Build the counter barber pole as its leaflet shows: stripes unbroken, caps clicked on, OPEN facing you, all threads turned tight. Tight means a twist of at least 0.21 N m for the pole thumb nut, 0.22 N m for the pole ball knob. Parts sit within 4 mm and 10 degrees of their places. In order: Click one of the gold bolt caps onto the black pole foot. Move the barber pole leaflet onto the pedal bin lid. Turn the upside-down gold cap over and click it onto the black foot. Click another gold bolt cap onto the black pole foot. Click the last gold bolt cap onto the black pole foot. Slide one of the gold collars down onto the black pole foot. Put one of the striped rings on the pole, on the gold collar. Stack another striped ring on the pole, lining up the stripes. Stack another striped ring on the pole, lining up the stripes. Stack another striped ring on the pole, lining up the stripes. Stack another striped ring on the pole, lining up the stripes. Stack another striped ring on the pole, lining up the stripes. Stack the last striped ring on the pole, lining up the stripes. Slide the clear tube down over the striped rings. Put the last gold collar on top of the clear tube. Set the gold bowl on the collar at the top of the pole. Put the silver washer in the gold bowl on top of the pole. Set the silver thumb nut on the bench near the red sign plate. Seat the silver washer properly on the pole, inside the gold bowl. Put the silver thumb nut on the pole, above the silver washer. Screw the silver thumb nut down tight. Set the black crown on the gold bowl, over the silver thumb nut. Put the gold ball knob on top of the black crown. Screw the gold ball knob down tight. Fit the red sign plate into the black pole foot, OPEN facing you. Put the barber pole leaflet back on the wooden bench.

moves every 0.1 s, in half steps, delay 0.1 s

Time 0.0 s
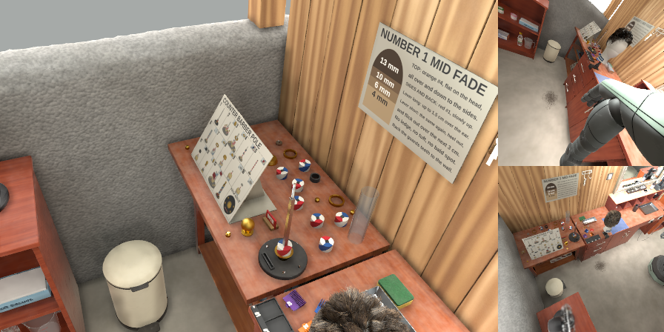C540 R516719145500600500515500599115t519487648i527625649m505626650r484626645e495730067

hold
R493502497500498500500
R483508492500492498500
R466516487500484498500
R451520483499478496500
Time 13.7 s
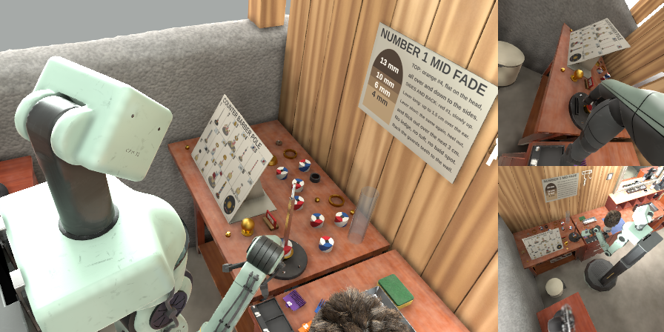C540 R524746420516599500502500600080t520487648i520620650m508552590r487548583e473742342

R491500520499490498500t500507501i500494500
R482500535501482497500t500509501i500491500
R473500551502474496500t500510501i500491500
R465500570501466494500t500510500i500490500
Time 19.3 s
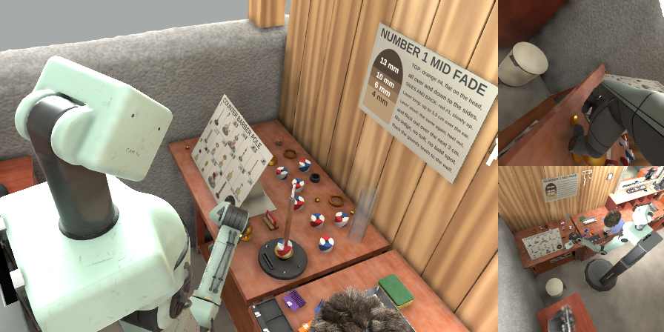C540 R498769475533591524441500581017t523531629i523582631m508552590r487549580e475739361

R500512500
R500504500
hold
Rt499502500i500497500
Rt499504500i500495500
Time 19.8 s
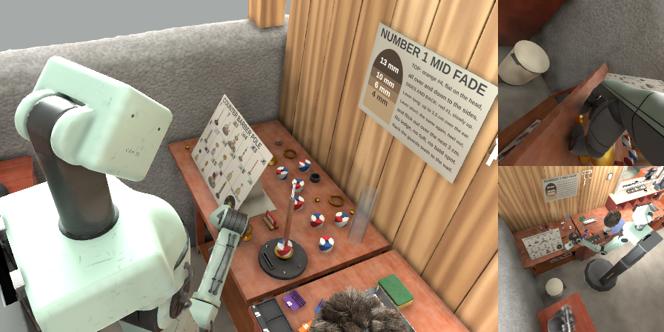C540 R498771475533591524441500581016t523531629i523581631m508552590r487549580e475739361

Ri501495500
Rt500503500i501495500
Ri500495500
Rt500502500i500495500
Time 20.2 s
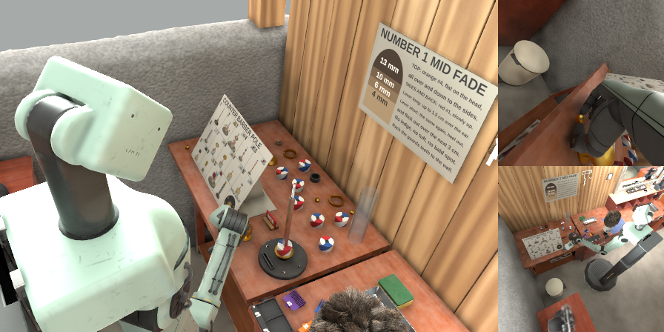C540 R498771475533591524441500581009t522536629i524575631m508552590r487549580e475739361

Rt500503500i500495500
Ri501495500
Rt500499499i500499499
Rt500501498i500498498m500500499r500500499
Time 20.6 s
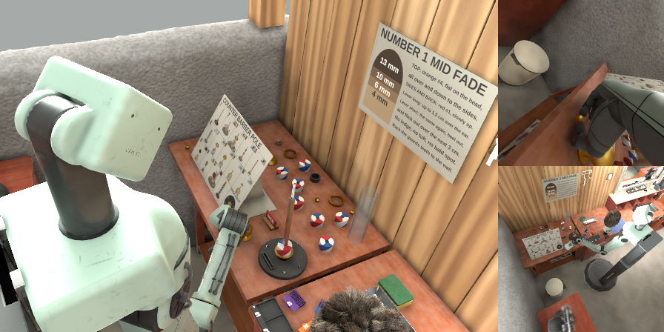C540 R498771475533591524441500581006t522537630i524571631m508552590r487549580e475739361

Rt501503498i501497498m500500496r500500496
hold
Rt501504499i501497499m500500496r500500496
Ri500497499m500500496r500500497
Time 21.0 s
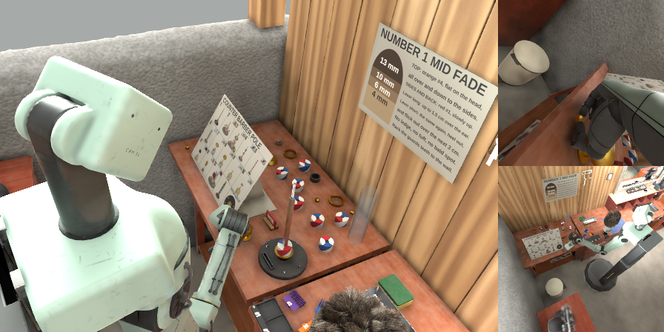C540 R498771475533591524441500581005t522537628i525570630m508552585r487549575e475739361

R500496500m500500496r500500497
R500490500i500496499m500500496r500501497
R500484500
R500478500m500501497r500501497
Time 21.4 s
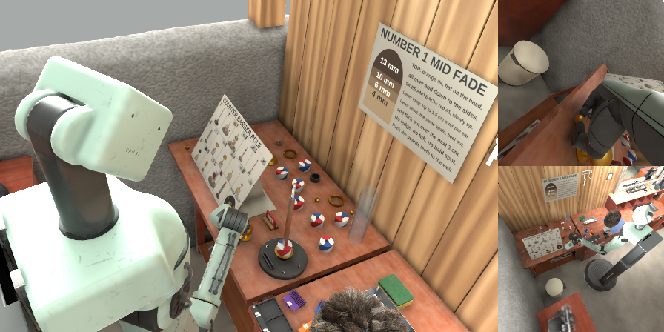C540 R498769475533591524441500581004t522537629i524570630m508553581r487549572e475739361

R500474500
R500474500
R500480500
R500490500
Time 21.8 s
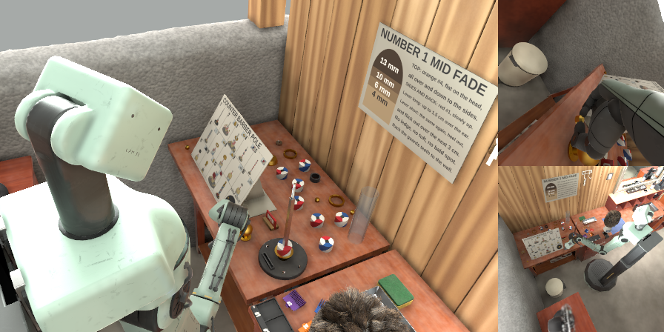C540 R498764475533591524441500581005t522537629i524570631m508554578r487550569e475739363

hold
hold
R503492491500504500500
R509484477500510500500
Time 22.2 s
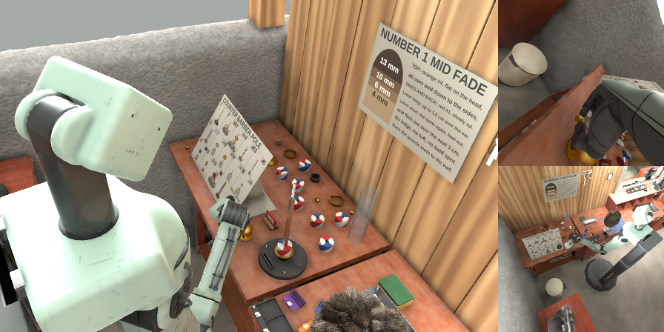C540 R498763475533591524441500581005t522537629i524570631m508554578r487550569e476739363

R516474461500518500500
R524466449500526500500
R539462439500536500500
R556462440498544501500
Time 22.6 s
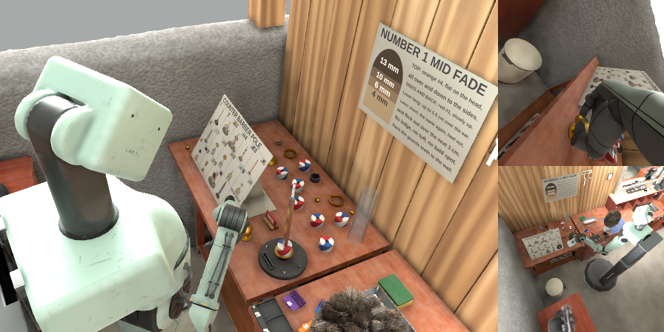C540 R504756463537591518459499591005t522537629i524570631m508554578r487550569e474741355

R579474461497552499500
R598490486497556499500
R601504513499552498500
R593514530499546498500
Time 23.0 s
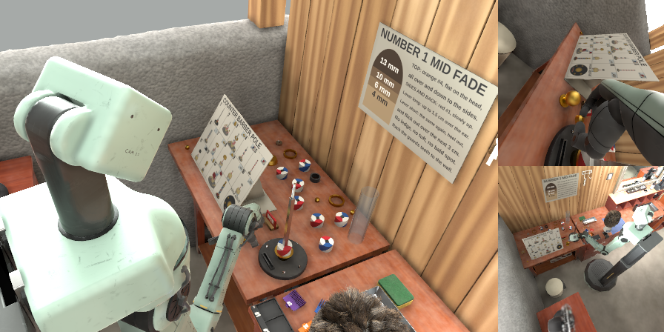C540 R523753459540592502497500600005t522537629i524570631m508554578r487550569e476740358

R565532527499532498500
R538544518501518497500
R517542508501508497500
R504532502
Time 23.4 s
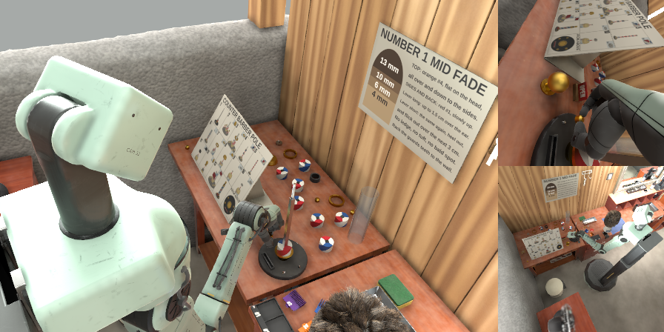C540 R533761462539592494514500599005t522537629i524570631m508554578r487550569e479739363

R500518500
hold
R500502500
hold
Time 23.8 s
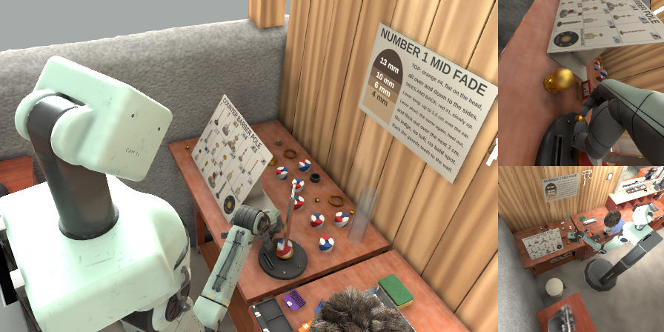C540 R533763462540591494513500599005t522537629i524570631m508554578r487550569e478739362

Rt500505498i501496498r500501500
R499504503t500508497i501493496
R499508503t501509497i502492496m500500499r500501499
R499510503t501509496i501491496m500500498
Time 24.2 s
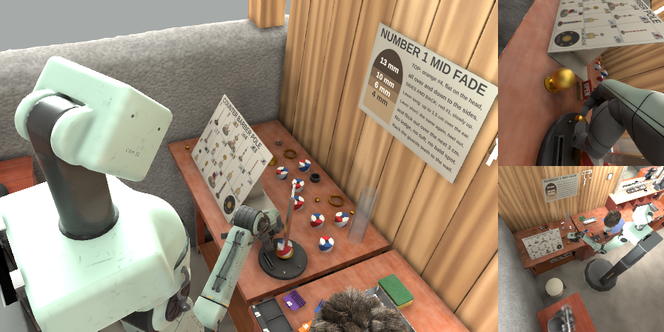C540 R533764463540591494513500599004t522538629i524569630m508554578r487551569e478739361

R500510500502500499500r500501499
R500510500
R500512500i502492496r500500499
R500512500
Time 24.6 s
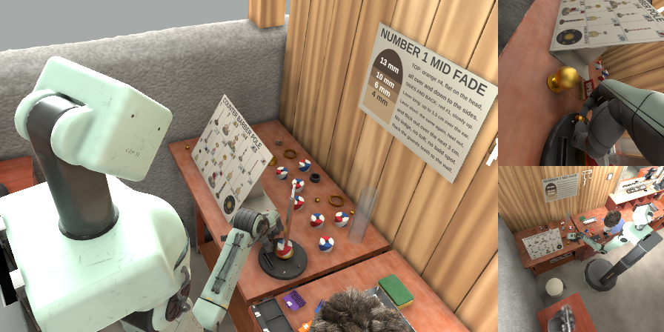C540 R533766463540591495513499599004t522538628i524569630m508554576r487552568e478739361

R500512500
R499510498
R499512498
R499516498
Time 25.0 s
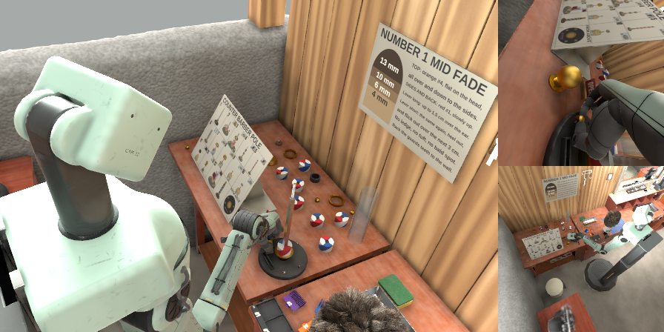C540 R533768463541591496514499599004t521538628i525569630m508554576r487552567e477739360

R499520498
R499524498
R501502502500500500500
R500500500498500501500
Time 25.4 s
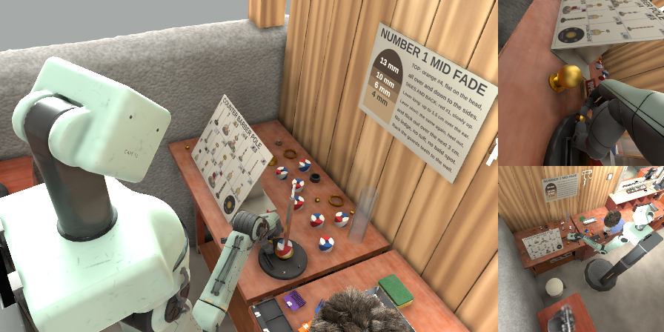C540 R533768463540591496514498599004t521538628i525569629m508554576r487552567e477739360

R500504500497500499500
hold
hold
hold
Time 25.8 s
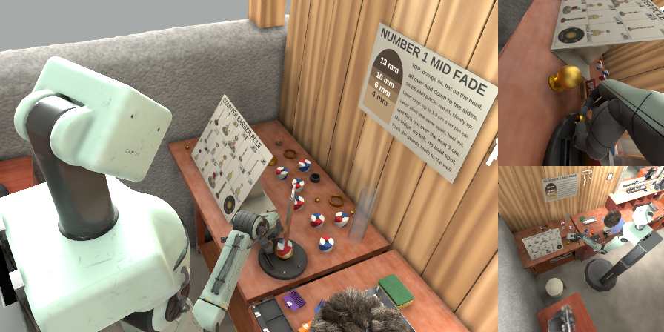C540 R533768463541591495514499599004t521538628i525569630m508554576r487552567e477739360

R499502498t502508497m500501499
R498500497t501504499i500496499m500500499
R499500498t500499500i500499500m500499500
R499498498i500500499m500499501
R499490498i500501499
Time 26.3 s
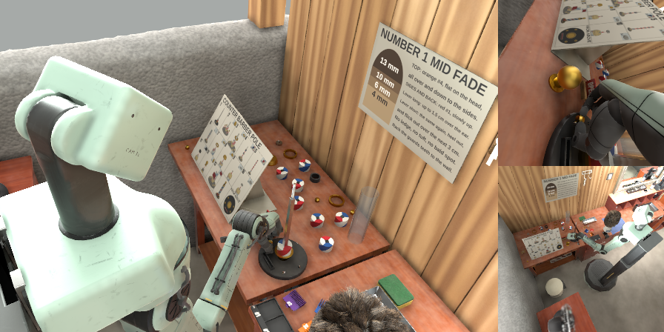C540 R533767463541591495514499599005t521537628i525570630m508553576r487552567e477739360

R502482499t500499499
R500478500t500498500i500502500
R500480500t501501501i499500501m500499513r500497512
R502490492t501504501i500497501
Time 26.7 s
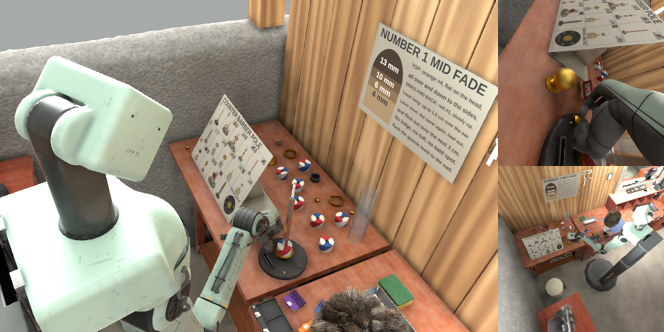C540 R533764463541591495514499599007t521536628i525572630m508553577r487551568e478739361

R505500485i500496501
R502504489t500505500i500495500r500500503
R500502496t500504500i500495500
R499506498t500504500i500495500
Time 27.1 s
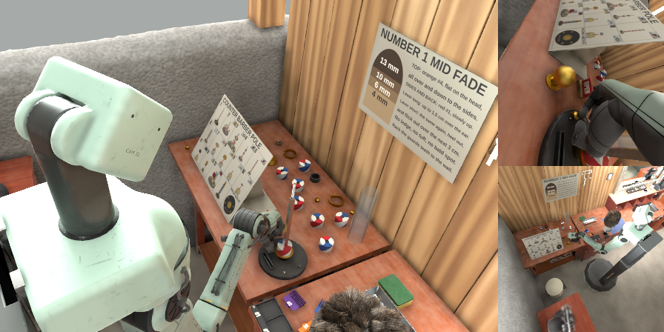C540 R534764461541591495514499599000t522542629i525566631m508552589r487548580e477740359

R500512500t500504500i500496500
R500516500498500501500t500504500i500498500
R499520498t500504500
R498526497t500505500
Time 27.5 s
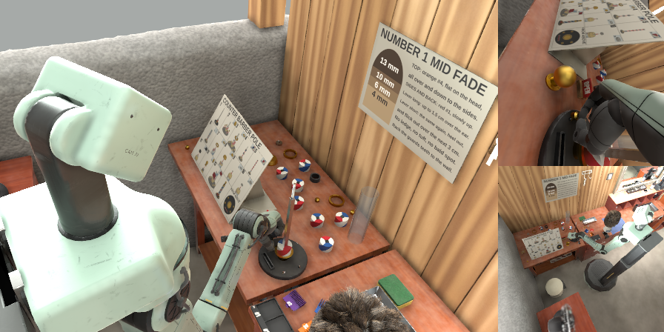C540 R534764461541591496514499599000t522546629i525562629m508552589r487548580e477739360

R497528495t501500499i500501501
Rt501501498i500500501m500500498r500500498
R497528495i500499501m500500497r500500496
Rm500500496
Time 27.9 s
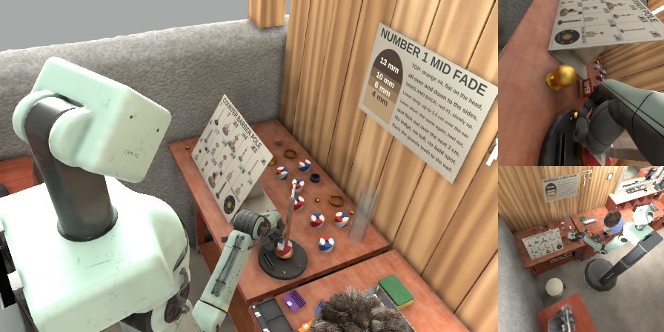C540 R534765461541591496514498599000t522547628i526562627m508552588r487548578e477739359

Rt500502500m500500496r500500497
Rm500500497r500501497
R496532493m500500498
R496538493m500500498
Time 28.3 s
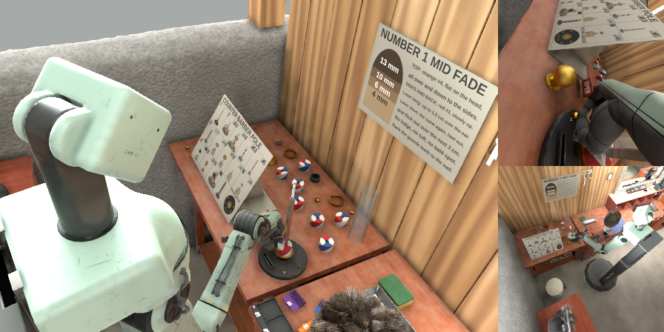C540 R534765461541591497514497599000t522547628i526562627m508552584r487549574e477740359

R496540493
hold
hold
R493536493490500499500
R492532491488498500500
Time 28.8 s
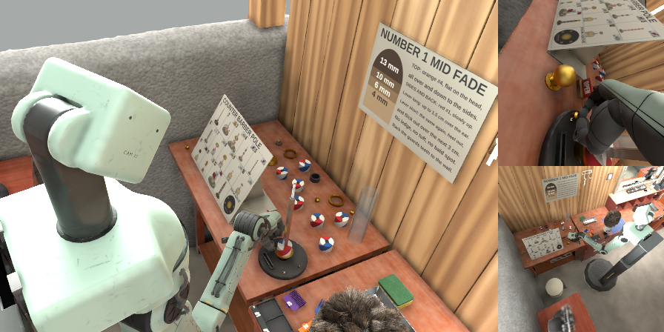C540 R534765461541591497514497599000t522547628i526562627m508552582r487549573e477740359

R491524494488496500500t500498500i499504503m500500502r500500501
R492516495491496501500t500491500i498511503m500499504r500499504
R494510502493494500500t500486502i498516503m500498505r500499506
R495506508493492500500t500489500i498516503m500499504
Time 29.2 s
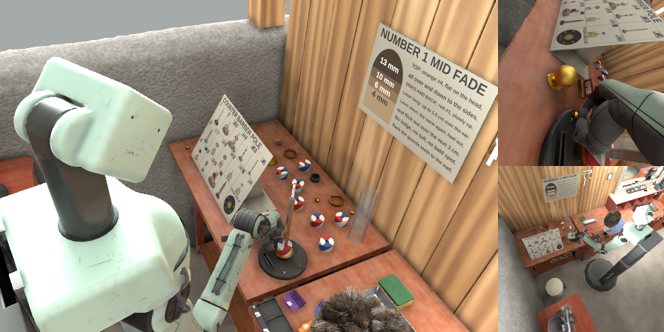C540 R533765461540591494512501599000t522542628i525567627m508551585r487549576e478739360

R497506507496494500500t500494501i498515504m500501502
R499506503t500498499i498511503m500502502
Rt500499500i498510504
hold
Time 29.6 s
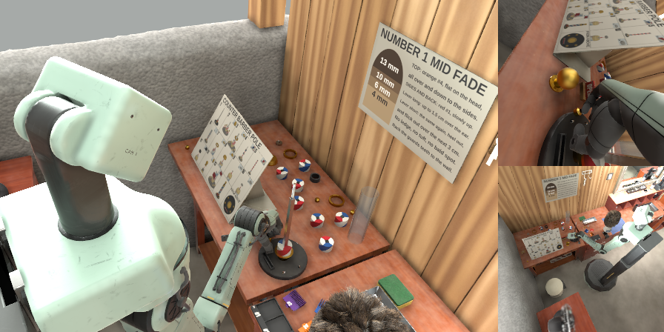C540 R532764462540591494508502600014t522533629i523581629m508552589r487548579e478739361

Ri499505504
hold
Ri499502503
hold
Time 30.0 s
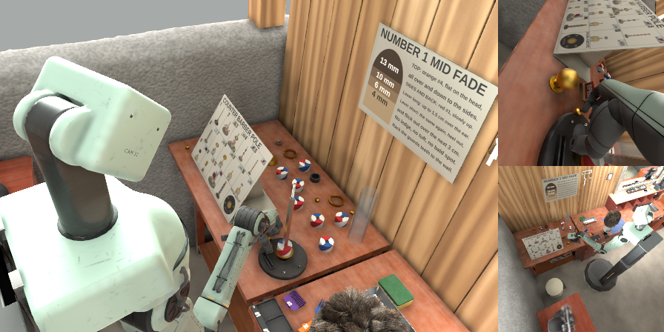C540 R532764462540591495508502600016t522532629i523584630m508552589r487548580e478739361

Ri499501503
Ri499501503
Ri499501503
Ri499501502
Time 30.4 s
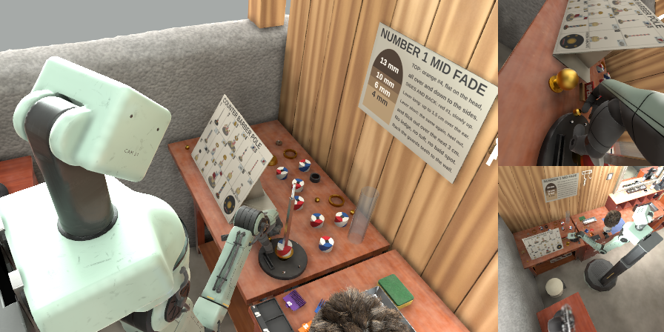C540 R532764462540591495508502600016t522532629i523582631m508552589r487548580e478739361

Ri499501502
hold
Ri499501502
hold
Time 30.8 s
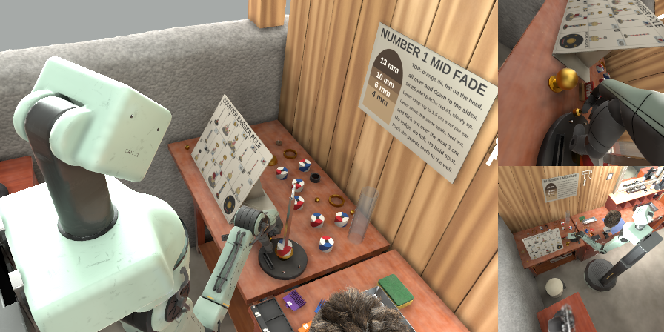C540 R533764462540591495508502600015t522533629i523581631m508552589r487548580e478739361

hold
hold
hold
R502496499497502499500
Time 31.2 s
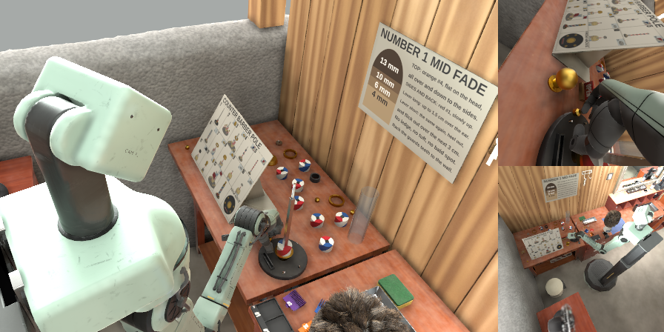C540 R533764462540591495509502600014t522533629i523580631m508552589r487548580e478739361

R500482500497508499500
R498468501498524501500i500500499
R497464502499542503500i500499498
R498470508501554502500i500498498
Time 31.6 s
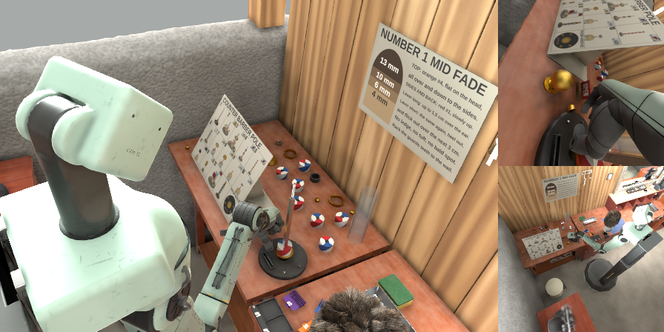C540 R533760462539591490517503598015t522533629i522582632m508553589r487548580e478738364

R501480513501564502500t500498500i500501499
R502494518503568501500
R503504519503566501500
R503514515503556501500
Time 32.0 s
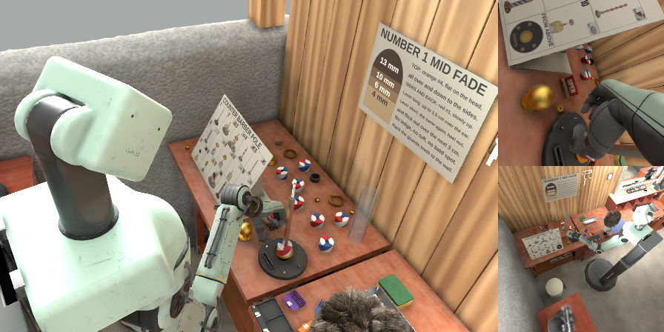C540 R532756464529592476560502580016t522531629i523582630m508553589r487548580e478735375

R503522508503546501500
R501524502503530501500
R502520499503516501500
R499510498
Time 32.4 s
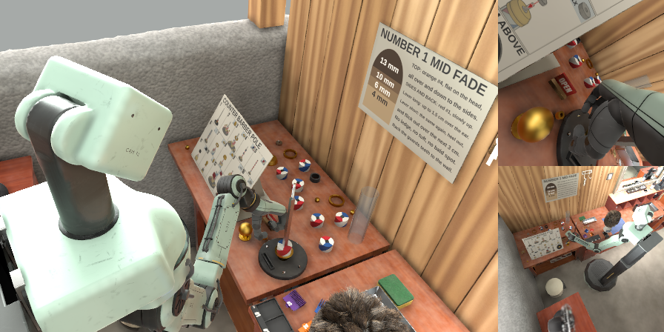C540 R532761465518593469584501554017t522531629i523582630m508553589r487548580e479731383

R499502498500502500500
R500500500
hold
hold
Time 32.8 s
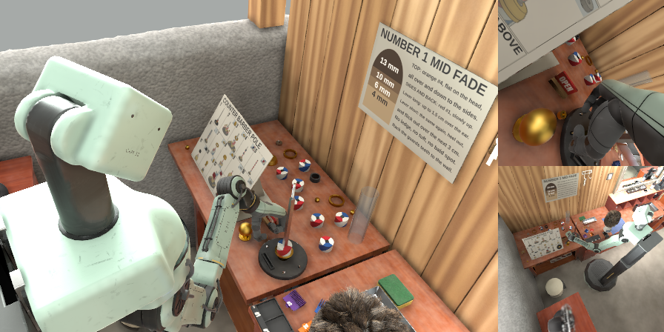C540 R532761465518594469585501552017t522531629i523582630m508553589r487548580e479731383

hold
R507490503500494500500
R515476509499490498500
R526460514499484498500
R536448519499478498500
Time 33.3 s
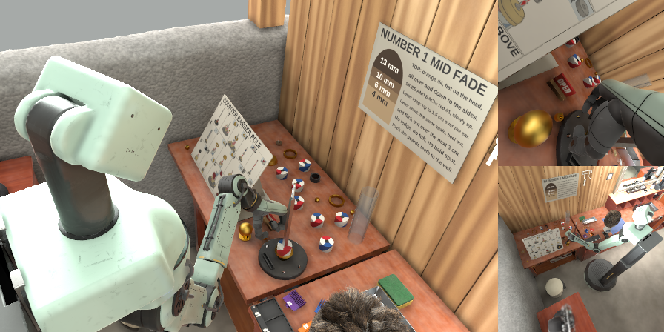C540 R535758467520593470582501557017t522531629i523582630m508553589r487548580e480730385

R548432526498470497500
R556418531496464498500
R564408533495460496500
R570402535497458495500
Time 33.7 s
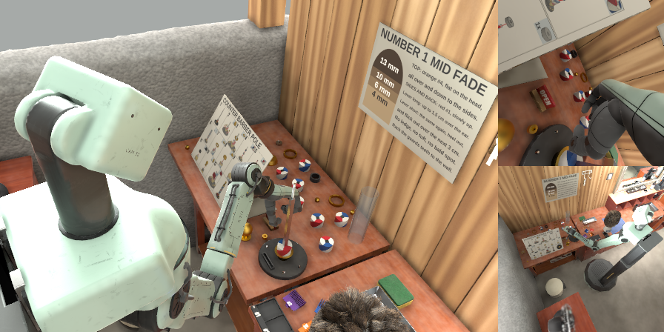C540 R546742473529592473566501575017t522531629i523582630m508553589r487548580e488724391

R573402536498458494500
R578404536497456492500
R583408532496456491500
R587414532498458489500
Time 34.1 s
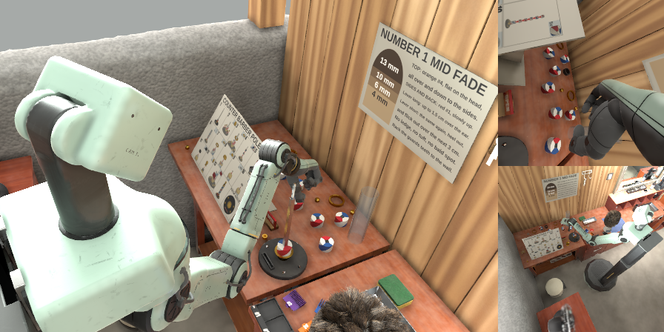C540 R563720481541589482538501592017t522531629i523582630m508553589r487548580e501713400

R594426527499460487500
R602442525499464484500
R609472529501468480500
R610502538502470477500
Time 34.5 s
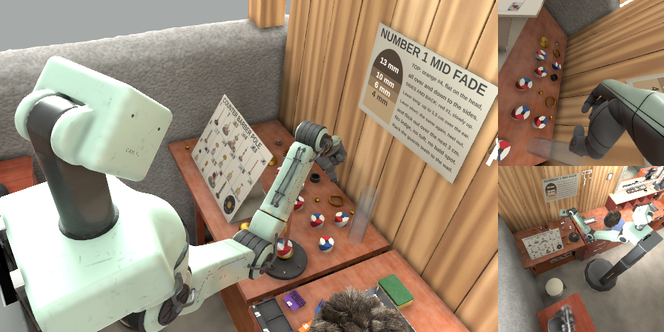C540 R586705488554584494510501600017t522531629i523582630m508553589r487548580e516701403

R596532545501478480500
R578550547502484482500
R557556544503488486500
R542552539502492489500
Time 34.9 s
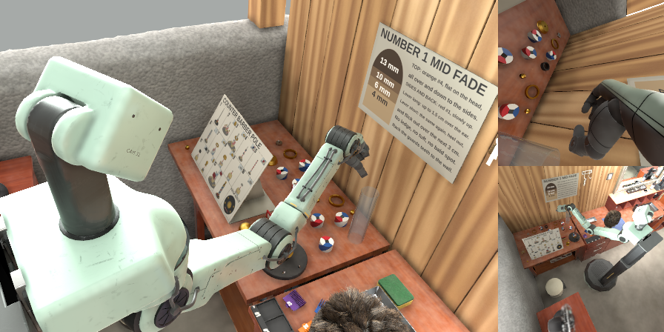C540 R605710497565576502496501600017t522531629i523582630m508553589r487548580e522694404

R528540529505496492500
R517530520504496495500
R507518510
hold
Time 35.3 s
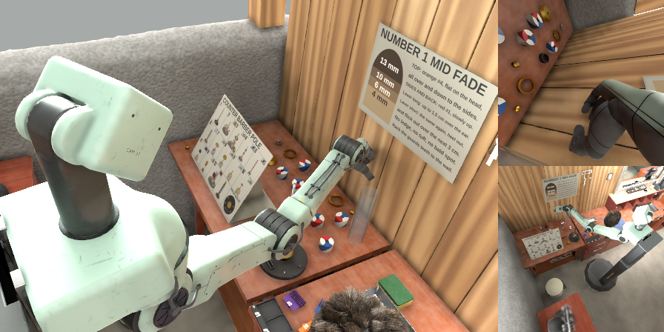C540 R612718504569573506491500600017t522531629i523582630m508553589r487548580e525688406

hold
hold
R500502500
R500506500
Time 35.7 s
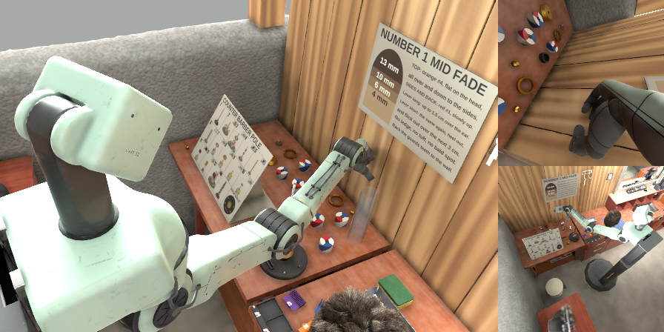C540 R612719504569572507491500600017t522531629i523582630m508553589r487548580e525689406

R500516500e500516500
R500528500e500530500
R500538500e500540500
R500546500e499544498
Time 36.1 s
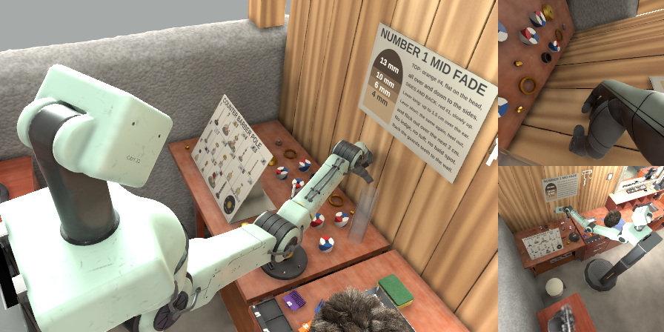C540 R612724504569572507491500600017t522531629i523582630m508553589r487548580e525694406

R500554500e497546499
R500550500e499544498
R500542500e500542500
R500540500e500542500
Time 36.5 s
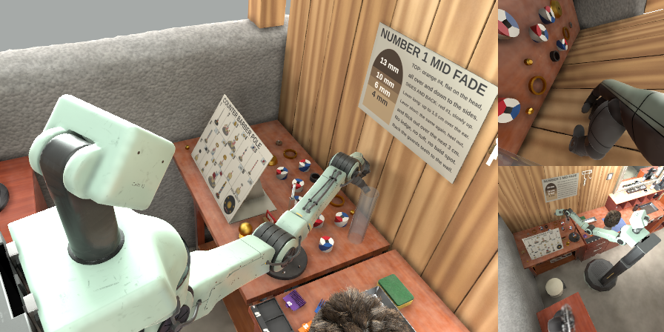C540 R612735504569572507491500600017t522531629i523582630m508553589r487548580e525704405

R500540500e500544500
R500544500e500544500
R500544500e500544500
R499544498e500544500
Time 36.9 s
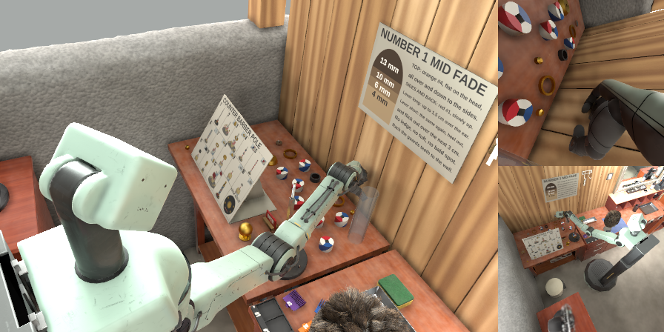C540 R612743505569572507491500600017t522531629i523582630m508553589r487548580e525711406

R499540498e500542500
R500538500e500540500
R500538500e500540500
R500538500e500540500
